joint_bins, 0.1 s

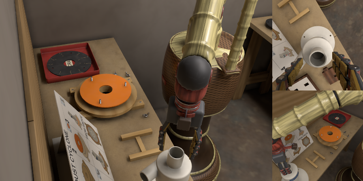R joints -60 34 14 66 0 65 -5, 390 625 300, 0 0 -100, -91 42 0, 77. Torso joints 264. Camera 672 1126 992, -21 -73 -65, -97 24 5

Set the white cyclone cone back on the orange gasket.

128 129 130 129 128 124 128 138 128
